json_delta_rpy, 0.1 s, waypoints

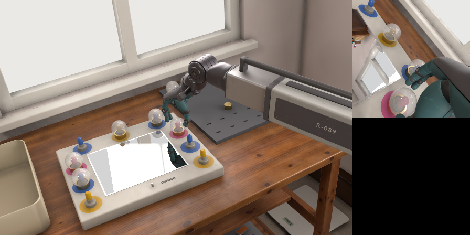R 741 -20 866, 0 0 -100, 100 -3 0, 52, tips 15 12 121, 26 78 123, 10 79 123, -8 28 65, -17 31 57. Base. Camera 14 776 1566, 57 -62 -54, -77 -63 -10

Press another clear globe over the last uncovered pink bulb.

{"arm": {"position": {"x": 2.0, "y": -12.0, "z": 29.1}, "rotation": {"roll": 0.2, "pitch": -0.2, "yaw": 0.2}, "grip": 0.70, "thumb": {"thumb_x": 0.5, "thumb_y": -4.0, "thumb_z": 0.4}, "index": {"index_x": -2.0, "index_y": 9.0, "index_z": -1.0}, "middle": {"middle_x": -3.0, "middle_y": 10.0, "middle_z": 0.0}, "ring": {"ring_x": -1.0, "ring_y": 2.0, "ring_z": 9.0}, "little": {"little_x": 0.0, "little_y": 1.0, "little_z": 10.0}}, "base": {"forward": -0.1, "left": -0.5, "turn_left": 0.0}}
